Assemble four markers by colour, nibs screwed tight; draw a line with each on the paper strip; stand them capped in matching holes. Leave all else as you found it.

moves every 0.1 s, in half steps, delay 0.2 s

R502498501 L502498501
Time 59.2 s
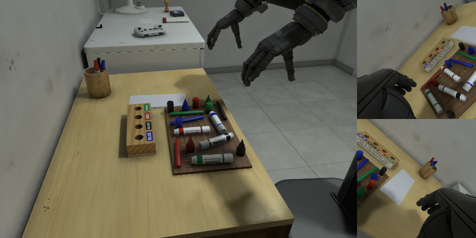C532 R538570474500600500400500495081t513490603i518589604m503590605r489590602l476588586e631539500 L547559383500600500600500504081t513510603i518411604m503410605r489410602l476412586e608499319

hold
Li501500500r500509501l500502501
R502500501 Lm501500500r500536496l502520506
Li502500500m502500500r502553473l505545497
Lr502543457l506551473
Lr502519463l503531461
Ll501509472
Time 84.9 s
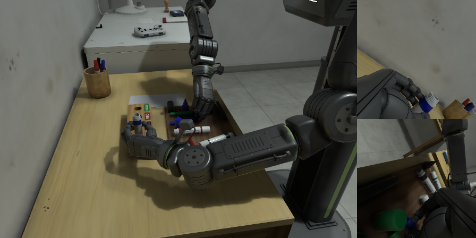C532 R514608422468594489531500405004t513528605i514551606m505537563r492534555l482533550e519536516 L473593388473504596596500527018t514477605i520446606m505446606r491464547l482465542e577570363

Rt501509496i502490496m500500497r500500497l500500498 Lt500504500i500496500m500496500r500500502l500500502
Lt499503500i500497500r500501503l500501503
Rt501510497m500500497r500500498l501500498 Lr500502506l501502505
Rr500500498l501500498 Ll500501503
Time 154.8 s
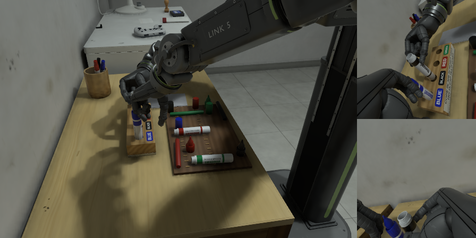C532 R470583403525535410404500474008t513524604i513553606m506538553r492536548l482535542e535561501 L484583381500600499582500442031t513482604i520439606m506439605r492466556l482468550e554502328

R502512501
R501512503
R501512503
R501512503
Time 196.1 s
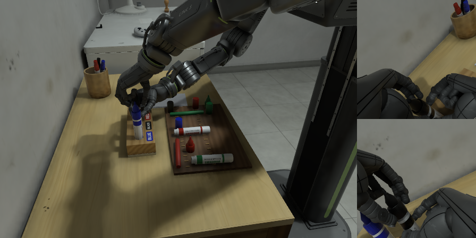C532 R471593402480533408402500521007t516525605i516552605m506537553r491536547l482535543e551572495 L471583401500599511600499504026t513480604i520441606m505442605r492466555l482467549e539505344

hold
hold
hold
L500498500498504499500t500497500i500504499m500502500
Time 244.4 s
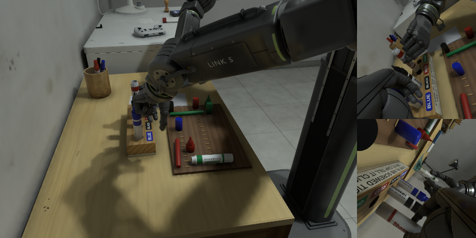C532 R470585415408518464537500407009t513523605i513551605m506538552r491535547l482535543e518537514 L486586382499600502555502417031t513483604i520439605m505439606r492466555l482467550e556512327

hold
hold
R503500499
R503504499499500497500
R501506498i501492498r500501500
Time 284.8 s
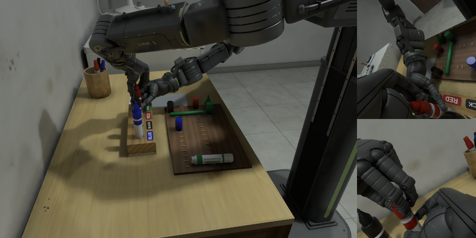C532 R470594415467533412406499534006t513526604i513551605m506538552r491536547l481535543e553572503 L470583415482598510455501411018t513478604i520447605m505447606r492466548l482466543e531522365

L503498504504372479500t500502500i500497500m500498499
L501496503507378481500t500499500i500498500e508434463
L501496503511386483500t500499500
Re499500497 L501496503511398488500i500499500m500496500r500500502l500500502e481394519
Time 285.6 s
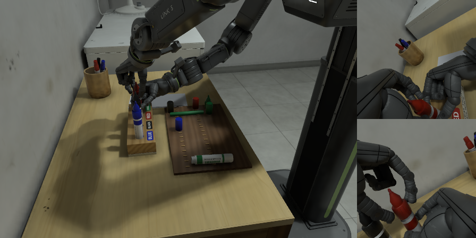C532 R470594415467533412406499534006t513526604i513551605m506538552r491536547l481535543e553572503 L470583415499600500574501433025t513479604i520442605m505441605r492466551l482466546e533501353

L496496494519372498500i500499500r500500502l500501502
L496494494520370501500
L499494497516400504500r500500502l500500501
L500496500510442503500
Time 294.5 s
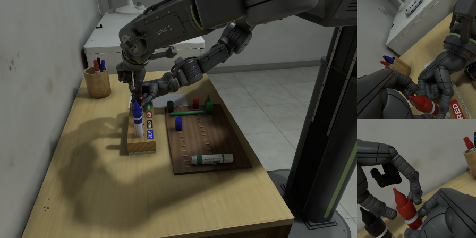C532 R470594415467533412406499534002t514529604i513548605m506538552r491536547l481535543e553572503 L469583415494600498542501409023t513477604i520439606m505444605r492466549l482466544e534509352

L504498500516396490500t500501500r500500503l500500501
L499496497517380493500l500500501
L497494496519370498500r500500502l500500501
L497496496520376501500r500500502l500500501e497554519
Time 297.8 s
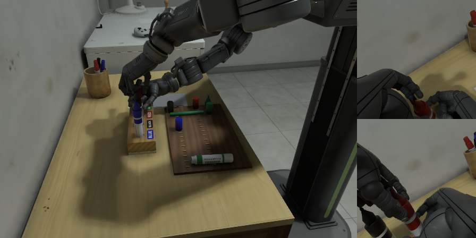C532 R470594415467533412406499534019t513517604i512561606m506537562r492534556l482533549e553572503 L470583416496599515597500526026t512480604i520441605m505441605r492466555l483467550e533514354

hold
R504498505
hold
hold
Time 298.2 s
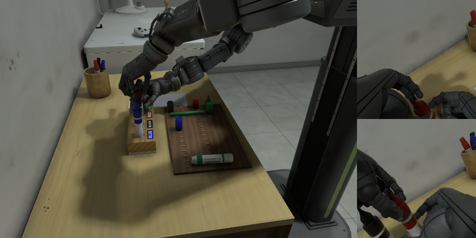C532 R471594417467533412406500535019t513517604i512561606m506537562r492534556l482533549e554572505 L470583416496599515597500526026t512480604i520441605m505441605r492466555l483467550e533514354

Ri500498500l501499501
Rt499505500i500493500
hold
Ri501493500
Rt500504500i501493500
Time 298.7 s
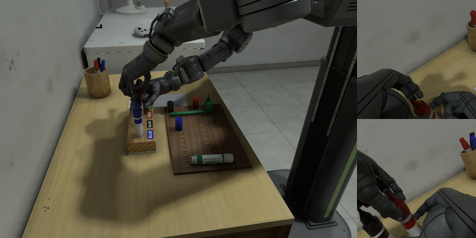C532 R471594417467533412406500535018t513518604i512560606m506537562r492534556l482533550e554572505 L470583416496599515597500526026t512480604i520441605m505441605r492466555l483467550e533514354

Rt500504500i500498499
Rt501504500
Rt501503499i501491498
Rt501509497i503483496m500500498r500500498l500500498
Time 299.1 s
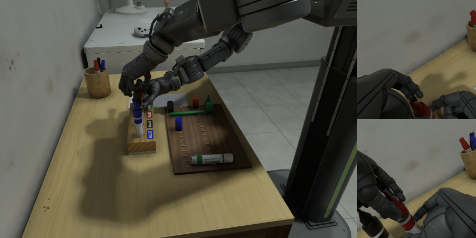C532 R471594417467533412406500535010t512523604i513554606m506537562r492534556l482533550e554572505 L470583416496599515597500526026t512480604i520441605m505441605r492466555l483467550e533514354

Rt501516494i504477492m500500497
Rt502519494i504477491r500500497l501500498
Rm500500497l501500498
Rr500500498
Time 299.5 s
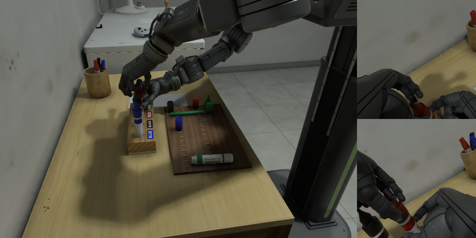C532 R471594417467533412406500535008t512524604i514552606m506537561r492534554l482533549e554572505 L470583416496599515597500526027t512481604i520441605m505441605r492466555l483467550e533514354

Rm500500497r500500498l500500498
Rr500500498l500500498 Lt501499501i499501501
hold
Rm500500498r500500498l500501498
Lt501498500
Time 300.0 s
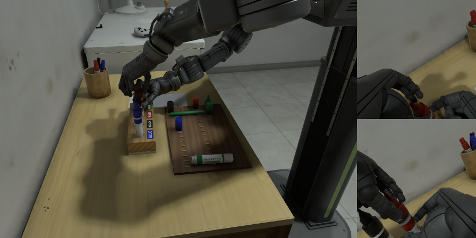C532 R471593417467533412406500535007t512525604i513552606m506537556r492533551l482533546e554572505 L470583416496599515597500526027t512481605i520441605m505441605r492466555l483467550e533514354

L504498500
Rm500500498r500501498l500501499 Lt501498499
L507498499t501498499
L507498499
hold
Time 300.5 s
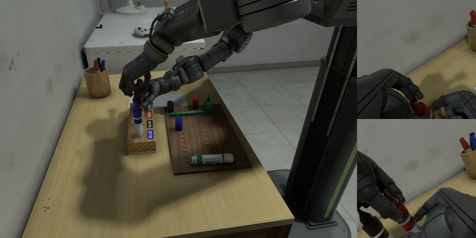C532 R471593417467533412406500535007t512525604i513552606m506537554r492534548l482534544e554572505 L470583416496599515597500526026t513480605i520442606m505441605r492466555l483467550e533514354

hold
Lt499501500
Rr500501499l500501499
hold
Li500502499
L502498501500502500500t500496500i500507499m500504500
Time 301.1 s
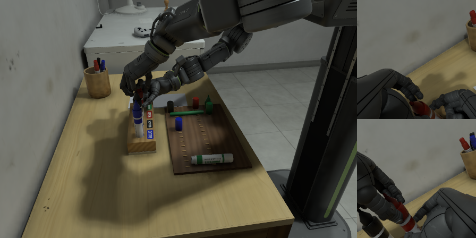C532 R471593417467533412406500535007t512524604i513551606m506537553r492535547l482535543e554572505 L471582415496599515597500526026t513480604i520442606m505441605r492466555l483467550e534514354

L502498501500504500500i500506500
L502498501497510501500t500496500m500504500
L502498501497518501500t500501500i500504500m500504500
L502500501493544501500i500505500m500504500e505484487
L502500501488580501500i500506500m500504500
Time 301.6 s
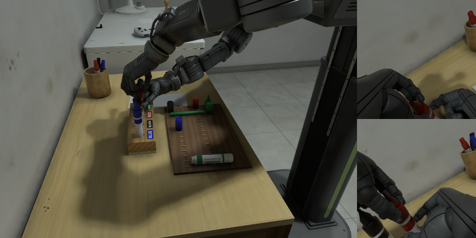C532 R471593417467533412406500535007t512524604i513551606m506537553r492535547l482535543e554572505 L471582416496599515597500523019t512477605i520447605m505445605r492466555l483467550e534514353

L504500502483610503500t500495499i500501499m500500499e499452488
L504500502482624504500t501489498i499502498m500501499r500500499l500500498
L504498502484620510500t501484496i499505497m500504498r500500497
L500496500487608512500t501487496i499507497m500506498
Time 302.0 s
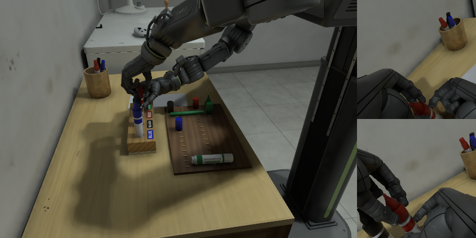C532 R471593417467533412406500535007t512524604i513551606m506537553r492535547l482535543e554572506 L471583416500599511600501494017t513479605i520450606m505448605r492466555l483467550e534510351

L499496502490598515500t500489497i499508498r500500498l501500498
L499496502492600516500r500500498
L504498502494610517500t500488497r500500498l501500498
L507498499495622518500r500500498l500500498
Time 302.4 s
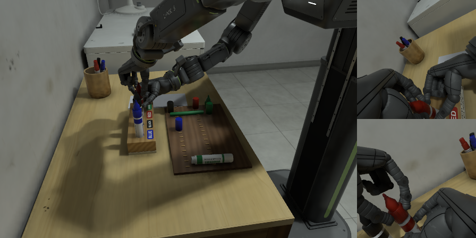C532 R471593417467533412406500535007t512524604i513551606m506537553r492535547l482535543e553573506 L471583416499600499569501427015t513476604i520449605m505448605r492466552l482467548e533503352

L508498497499630520500e496572538
L505498498502632521500r500500498l500500498
L505498498505634521500
L505498498508610515500
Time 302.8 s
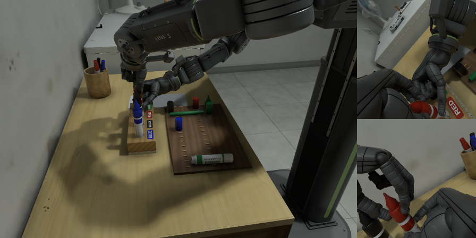C532 R471593417467533412406500535007t512524604i513551606m506537553r492535547l482535543e553572506 L471583415487599499508500400015t513476604i520450605m505448605r492466550l483467546e534517353

L506498501506570510500r499499499l500499499
hold
hold
Lr500499499l500499499
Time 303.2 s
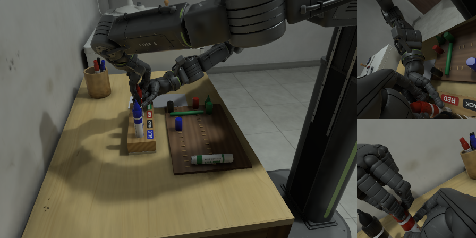C532 R470593417467533412406500535007t513525604i513552606m506537553r492535547l482535543e554572506 L471583415481597512449501414015t513476604i520449606m505448605r492466549l483467544e531522365

hold
L504498500499498497500t500491497i499506498m500504498
L504498500497488496500t500497499i499502499m500501499
L504498502497472496500t500501500i500499500m500499500r500501501l500501501e504494479
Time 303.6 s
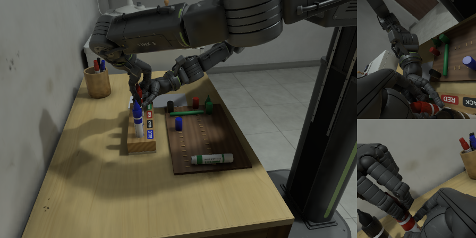C532 R471593417467533412406500535007t513525604i513552606m506537553r492535547l482535543e554572506 L471583416481597515442501418015t513476604i520449606m505448605r492465547l482466543e530522366

L502498501496438491500t500501500i500498500m500499500
L501498503497404485500t500502500i500498500m500498500
L501498503498380481500t500502500i500498500m500497500e526470428
L501496503501372480500t500504500i500497500m500496500
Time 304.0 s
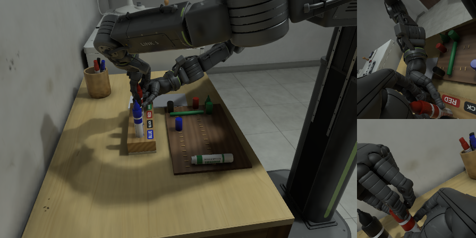C532 R471594417467533412406500535007t513525604i513552606m506537553r492535547l482535543e554572506 L471583416481598510456501410018t513478604i521448606m506446605r492466548l482466544e531521362

L501496503506374480500t500503500i500497500
L501496503509382482500t500501500i500496500r500500501l501500501
L502496501512390486500t500499500i499497500r500500502l500500502
L504498502514400487500r500499504e493444505
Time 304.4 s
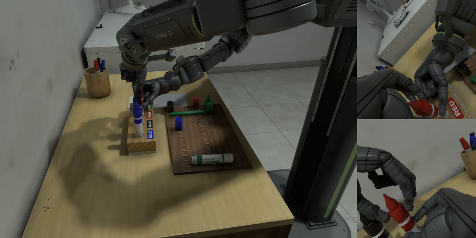C532 R471593417467533412406500535007t512525604i513552606m506537553r492535547l482535543e554572506 L471583415490599498525500403025t513481604i521444606m506442605r492466548l482467544e535515352

L504498502514404487500r500500503l500499503e501484498
L502498501514398489500l501501504
L499498497517384493500r500500502
L497496496520372497500r500500502
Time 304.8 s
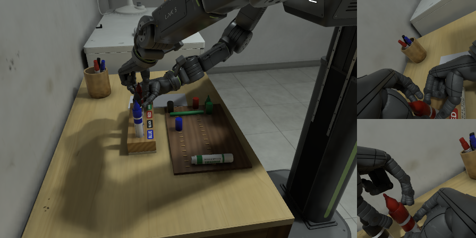C532 R471593417467533412406500535007t512525604i513552606m506537553r492535547l482535543e554572505 L471583416501600502580500441026t513480604i520441606m506442605r492465552l482466547e534505351

L499496497521368499500l500500501e496554521
L501496498517396502500r500500501
L501496498510438503500r500500501
hold
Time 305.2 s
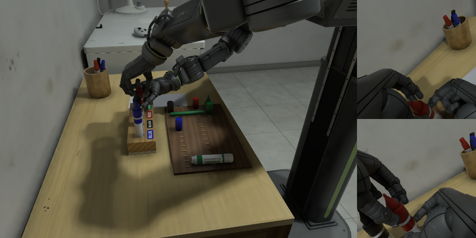C532 R471593417467533412406500535007t512525604i513552606m506537553r492535547l482535543e554572506 L471583416499599513600500508026t513480604i520441606m506442605r492466554l482467550e535513351

hold
hold
hold
L502500501498504499500t500497500i500505500m500504500
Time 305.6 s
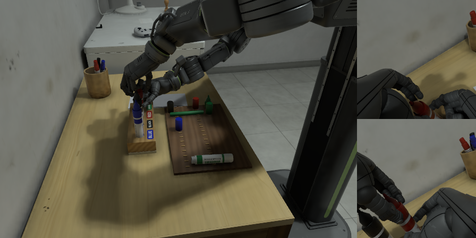C532 R471593417467533412406500535007t512525604i513552606m506537553r492535547l482535543e554572506 L471582415495599516597500526026t513480604i520441606m506442605r492466555l482467550e534516353

L502500501498508499500t500495500i500506500m500505500
L502500501497514501500i500506500m500505500
L502498501496526500500t499498500i500507500m500505500
L502498501491558500500t499501500i500506500m499500500
L501500503486594502500e506466480
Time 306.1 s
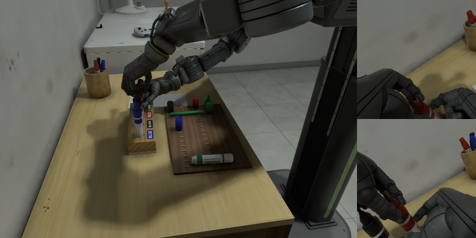C532 R471593417467533412406500535007t512525604i513552606m506537553r492535547l482535543e554572506 L471583415496599515597500522018t513477605i520447606m506446605r492466555l482467550e534516353

L504500502482616504500t500493499i499502499m500503499
L504500502483624507500t501487497i499504498m500506498r500500498l500500498e492434503
L504498502486618511500t501484496i499507497m500507497l501500498
L500496500489606512500t501487496i499508497m500508497r500500498
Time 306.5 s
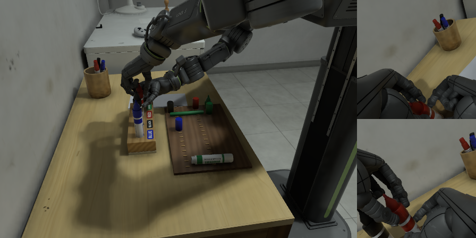C532 R471593417467533412406500535007t512524604i513551606m506537553r492535547l482535543e554572506 L471583416501600508597500477017t513478605i520450606m505447605r492466555l482467550e535511350

L498496499490600515500r500500498l501500498e502520501
L500496500492606516500r500500498
L504496500493616519500r500500498l500500498
L507498499497626519500
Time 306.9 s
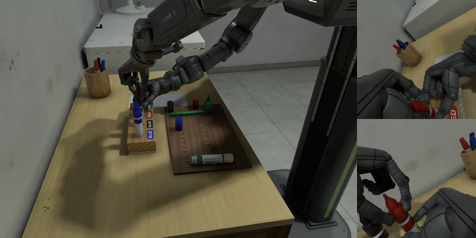C532 R471593417467533412406500535007t512524604i513551606m506537553r492535547l482535543e554572505 L471583416498600499564501423014t514476604i521450606m505448605r492466552l483467548e534505351

L508498497501632521500m499506498r500500498l500500498e488564550
L506498496505634521500
L505498498508626520500
L504498500507590513500t499487496m500506497r500499498l500499499
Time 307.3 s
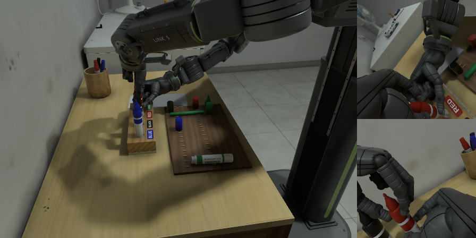C532 R471593417467533412406500535007t513525604i513551606m506537553r492535547l482535543e554572505 L471583415486599500499500400014t514476604i521450606m505448605r492466550l482467545e534518354

L506498501
L504498500502518501500
hold
hold
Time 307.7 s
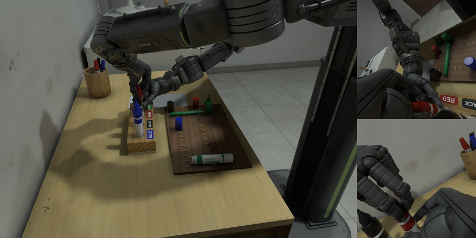C532 R470594417467533412406500535007t513525604i513551606m506537553r492535547l482535543e554572505 L471583415481597513446501416014t514475604i521449606m505448606r492465548l482467544e531522365

Lt499488496r499499499l500499499
Rt503528488i506470485r499501500 L504498502498494499500t499494499i499504499m500503499r500499499
Rt504535482i507464478 L504496502498482499500t501500500i500500501m500500501r500501500l500500501
Ri508464478 L504498502496456494500t500501500i500499500m500499500r500501501l500501501e509492464
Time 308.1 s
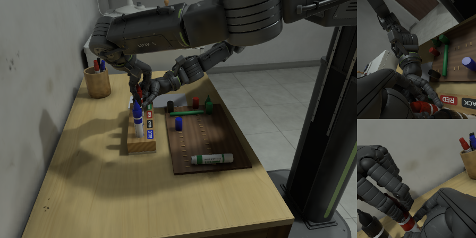C532 R471593417467533412406500535007t513525604i513551606m506537553r492535547l482535543e554572505 L471583415482597514443501418014t514475604i521449606m505448606r492465548l482466544e530522366

L502498501495420488500t500501500i500498500m500499500
Rt505534482i508463477 L501498503496390482500t500502500i500498499m500498499
L501496503498374481500t500502500i500497500m500497500e520462434
L501496503505374482500t499503500i500493499m500495499r500500502l500500501
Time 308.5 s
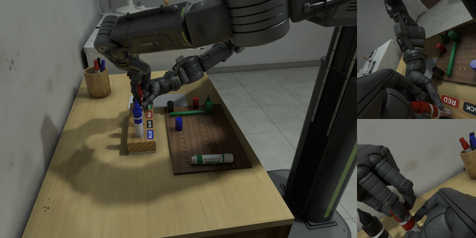C532 R471594417467533412406500535006t512526604i513552606m506537553r491536547l482535542e554572506 L471583416482598510456501410018t514477605i521448606m505446606r492465548l482466544e532521361

L501496503508378484500t499502500i499494499m500497499r500500503l501501502e500420473
L501498503511386483500t499501500i499497500l501501504e483394507
L502498501512398486500t499500500e479394528
L503498499513410488500r500500502l500500503e487436520
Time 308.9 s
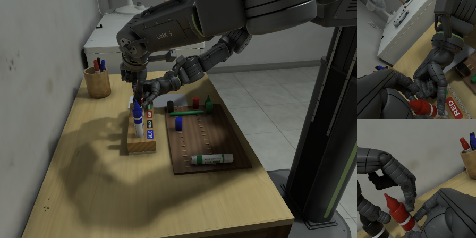C532 R471593417467533412406500535006t512526604i513552606m506537553r491536547l482535542e554572506 L471583415490599498525500403025t514480605i521443605m505442606r492465549l482466545e535513351

Re499500497 L504498500512416490500l500500502e503498495
L503498499514406491500r500500502
L499496497517388493500r500500502l500500501
L497496496520374497500
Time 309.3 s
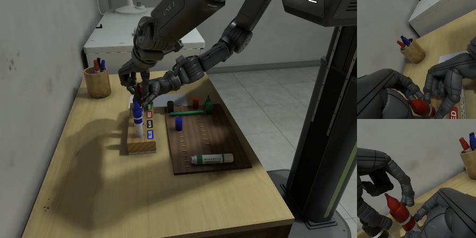C532 R471593417467533411406500535006t512526604i513551606m506537553r491536547l482535542e554572505 L471583415499600500575501433026t513480605i520441606m505441605r492465552l482467549e533500354

L499496497521370499500e500562513
L499496497515400501500r500501501
L501496498508442502500
hold
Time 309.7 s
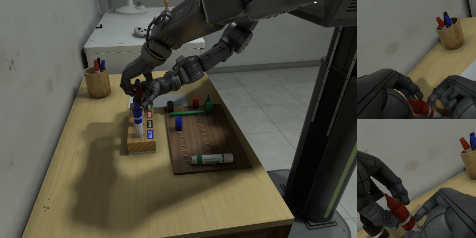C532 R471593417467533412406500535006t512526604i513552606m506537553r491536547l482535542e554572505 L471583415500599512600500501026t513480605i520441606m505441605r492466554l482467550e534511352

L503500499
hold
hold
hold
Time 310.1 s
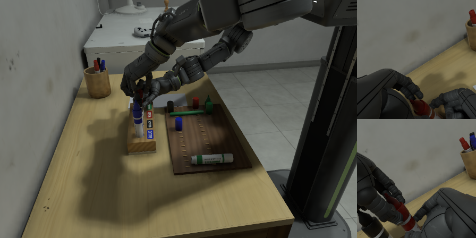C532 R471593417467533412406500535006t512526604i513552606m506537553r491536547l482535542e554572505 L471583415496599515597500526026t513480605i520441606m505441605r492466555l482467550e533513354

Rt503522491i504476489
Rt501504499i501496499
Rt500499500i499501500
Rt500499500i499502500
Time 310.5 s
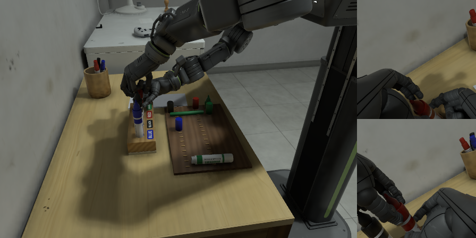C532 R471593417467533412406500535007t512525604i514551606m506537553r491536547l482535542e554572505 L471583415496599515597500526026t513480605i520441606m505441605r492466555l482467550e533514354

Rt500499500i499501500
Rt500498500i500502500
Rt500494500i499507499m500500502r500499502l500499502
Rt501493500i500508499m500498503r500498503l500499503
Rt501496500i500505499m500499506r500499505l501498505
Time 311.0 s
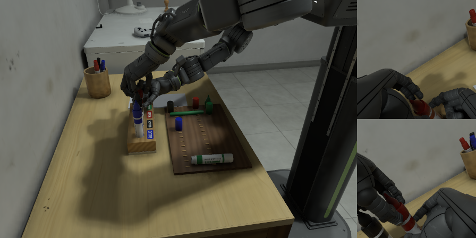C532 R471593417467533412406500535011t512523604i513555606m506537553r491536547l482535542e554572505 L471583415496599515597500526026t513480605i520441606m505441605r492466555l482467550e533514354

Rm499499506r500499503l500499503
Rm499501505l500500502
Rr500500502l500500501
Rl501500501
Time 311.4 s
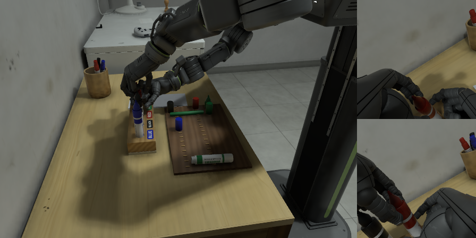C532 R471594417467533412406500535019t513517604i513562605m506536559r491534552l482533547e554572505 L471583415496599515597500526026t513480605i520441606m505441605r492466555l482467550e533514354

Ri500499500m500500501l500500501
Rr500500502l500500501
Rl500500501
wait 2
R500498500
R499498502
R499498502501500503500
hold
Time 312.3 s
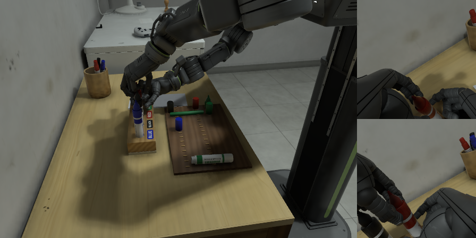C532 R471593417467533412406500535019t513517604i513561605m505536562r491534555l481534549e554572505 L471583415496599515597500526026t513480605i520441606m505441605r492466555l482467550e533514354

hold
hold
hold
hold
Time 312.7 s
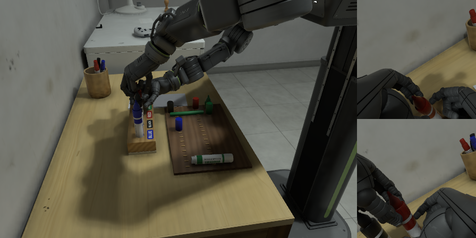C532 R470593417467533412406499535019t513517604i513561605m505536562r491534555l481534549e554572505 L471583415496599515597500526026t513480605i520441606m505441605r492466555l482467550e533514354

hold
hold
Re492498503
R503498499
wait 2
Rt500501500i500499500l501499501
Rt500505500i500495500
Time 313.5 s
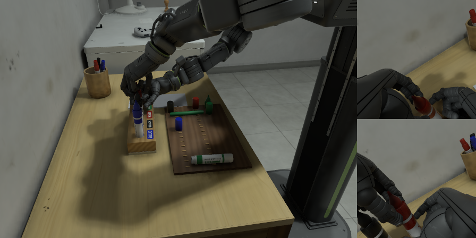C532 R471593417467533412406499535019t513517604i513561605m505536562r491534555l481534549e553572506 L471583415496599515597500526026t513480605i520441606m505441605r492466555l482467550e533514354

hold
Rt500504500i500495500
Rt500504500i500495500
Ri500495500
Rt500504500i500495500
